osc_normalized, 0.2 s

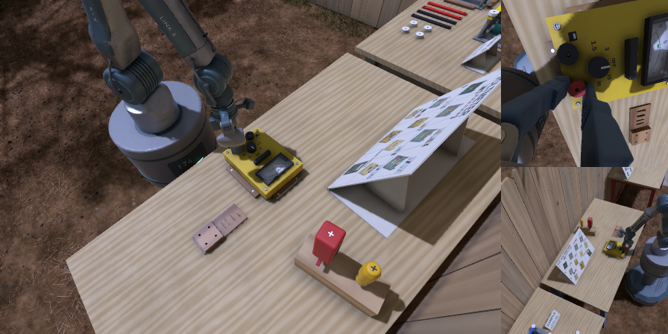R 333 118 56, 12 -4 -99, 89 -44 12, 26. Base. Camera 791 -85 697, -49 25 -84, 62 78 -13

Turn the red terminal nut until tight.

[-0.005, -0.008, 0.001, 0.006, 0.008, -0.189, 0.65, 0.000, 0.000, 0.000]
